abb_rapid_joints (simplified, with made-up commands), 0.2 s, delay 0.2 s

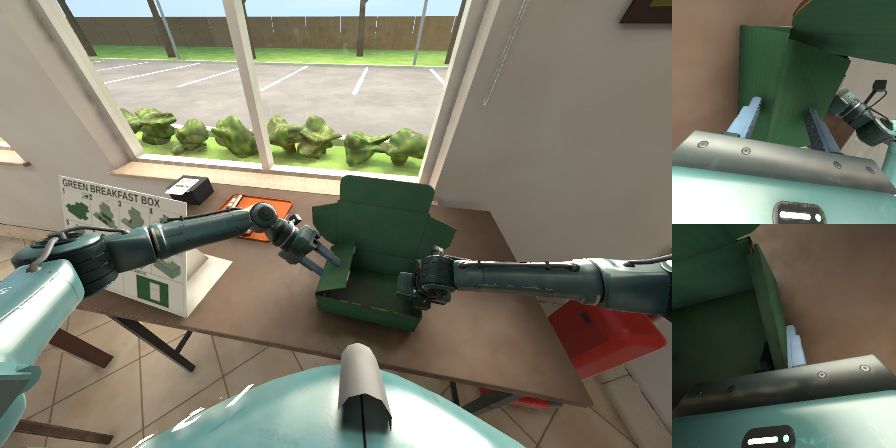R joints 75 42 -109 109 47 -65 91, 447 -173 18, 33 -4 -94, -15 -99 -1, 9. L joints 65 39 -86 83 121 -54 14, 473 61 92, -11 -75 -65, -10 -64 76, 62. Torso joints 414. Base. Head 5 42. Camera 110 8 569, 74 6 -67, 8 -100 0
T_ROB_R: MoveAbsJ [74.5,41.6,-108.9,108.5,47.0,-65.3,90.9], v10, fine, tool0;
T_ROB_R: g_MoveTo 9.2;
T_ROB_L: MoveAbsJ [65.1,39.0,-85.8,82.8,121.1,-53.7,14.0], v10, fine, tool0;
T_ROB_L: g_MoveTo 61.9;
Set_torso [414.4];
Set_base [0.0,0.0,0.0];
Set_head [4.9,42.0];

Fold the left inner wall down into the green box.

T_ROB_R: MoveAbsJ [72.6,41.2,-110.0,107.4,42.9,-64.0,92.7], v50, fine, tool0;
T_ROB_R: g_MoveTo 0.0;
T_ROB_L: MoveAbsJ [78.4,33.9,-103.2,92.5,93.5,-46.3,43.3], v400, fine, tool0;
T_ROB_L: g_MoveTo 61.6;
Set_torso [412.6];
Set_base [0.0,-0.2,0.0];
